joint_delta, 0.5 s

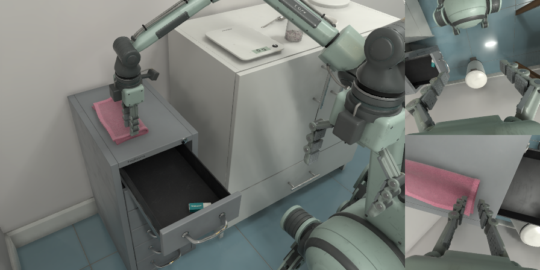R joints -39 131 3 77 125 -62 -3, 541 -574 670, 0 -16 -99, 1 99 -16, 28. L joints 120 22 -85 104 121 -98 86, 407 -5 870, 0 0 -100, 0 100 0, 116. Torso joints 129. Camera 809 192 1283, -43 -64 -63, -84 54 2

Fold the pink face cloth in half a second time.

R455500502494504539504500 L499499499498499500499500
